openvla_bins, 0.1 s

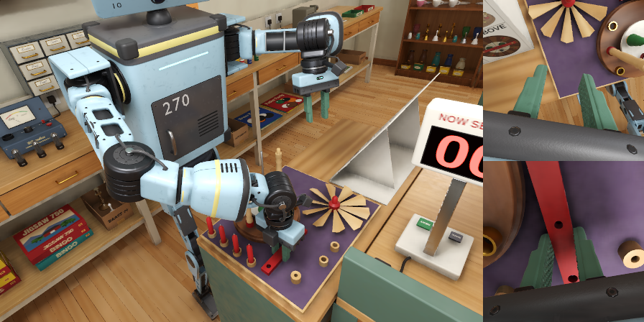R 101 235 756, 11 81 58, 73 33 -60, 23. L 209 -125 812, 16 89 43, -95 26 -18, 36. Base. Camera 665, -10 -81 -58

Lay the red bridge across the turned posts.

128 125 126 128 128 128 0 128 128 128 128 128 128 83 128 128 128
